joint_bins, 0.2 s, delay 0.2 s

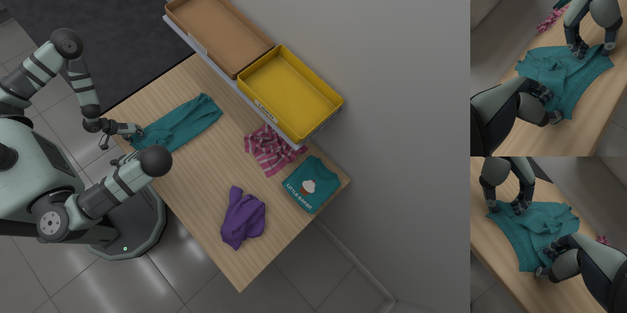R joints 105 8 35 136 33 63 5, 347 -60 835, 2 16 -99, 97 23 6, 29, tips 13 20 104, 18 61 105, 3 62 105, -11 61 102. L joints 107 11 31 136 21 62 -9, 352 66 835, 2 -15 -99, -96 26 -6, 28, tips 13 -20 104, 17 -60 105, 3 -62 105, -10 -61 102. Torso joints 752. Base. Camera 360 -531 1963, 24 22 -95, 78 -63 6

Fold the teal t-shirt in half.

128 128 128 127 128 128 128 0 128 127 129 128 128 127 128 127 128 128 125 128 129 128 128 127 128 126 128 0 128 129 129 128 129 128 128 130 128 128 131 128 128 128 128 128
